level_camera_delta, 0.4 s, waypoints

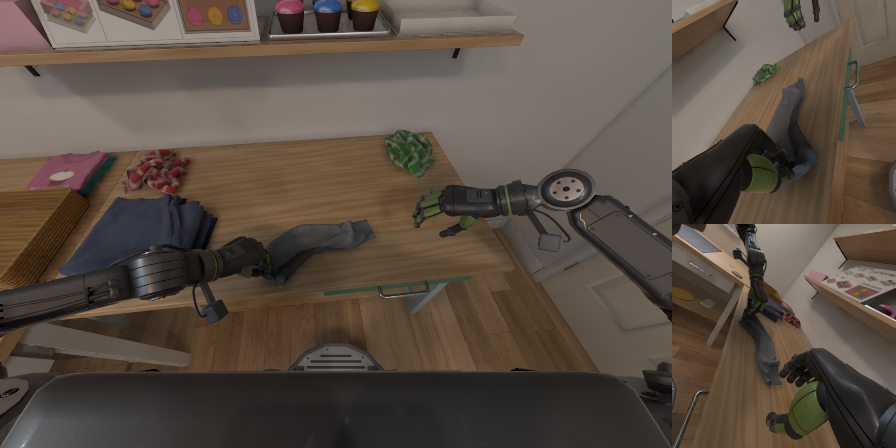R 221 426 295, -29 95 9, -91 -31 27, 52, tips 15 13 124, 21 80 125, 4 81 126, -12 81 122, -28 82 109. L -179 508 224, 7 99 9, -66 11 -75, 0, tips 15 -42 125, 22 -53 126, 2 -49 127, -13 -47 122, -27 -49 109. Base. Head 0 54. Camera 1420, 0 81 58, 100 0 0

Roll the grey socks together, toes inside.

R500499500499501500499t501500500i500500500m500500500r500500500l500499501 L498502500500500500500t504465481i496521490m504513493r500500500l500500500 B500500500 E501500
